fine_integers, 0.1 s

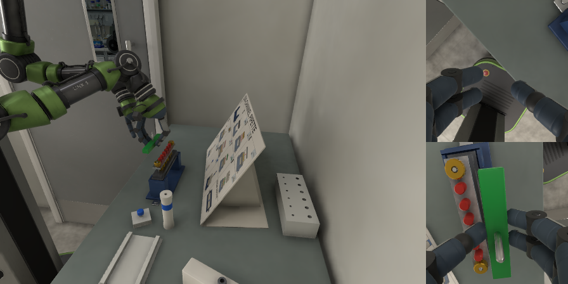R 425 -31 166, -5 2 -100, -91 40 5, 16, tips 0 -17 145, 12 16 146, -12 16 146. L 365 110 120, 11 13 -99, 37 -93 -8, 26, tips 0 22 145, 12 -21 147, -12 -21 147. Base. Camera 471 -734 533, 19 86 -47, 98 -20 2
42536,-3133,16640,17024,-26020,-690,1564,0,-1659,14486,1152,1616,14636,-1151,1613,14646,36517,11007,11951,-29780,-5671,-1944,2618,0,2197,14507,1152,-2141,14686,-1151,-2121,14673,0,0,0

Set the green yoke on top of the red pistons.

43491,-2396,15478,17671,-25640,-737,81,0,-970,14258,1151,965,14440,-1152,960,14448,36498,10995,11956,-29777,-5671,-1953,2604,0,2179,14511,1151,-2129,14698,-1152,-2176,14691,6,-2,-1
